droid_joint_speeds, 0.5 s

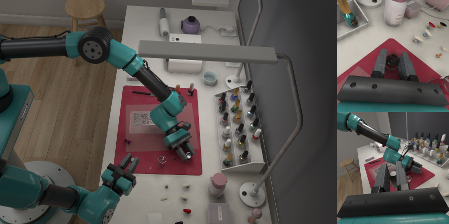R joints 12 43 120 -81 -71 8, 649 -156 213, 42 90 4, 91 -42 1, 16. L joints -3 73 59 87 31 52, 846 -18 35, 59 -71 -37, -77 -64 0, 27. Camera 742 -639 1136, 1 60 -80, 100 6 6

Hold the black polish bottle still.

[-0.02, 0.07, -0.15, -0.25, -0.03, 0.17, 1.00, -0.03, -0.22, 0.17, -0.52, 0.41, 0.26, 1.00]
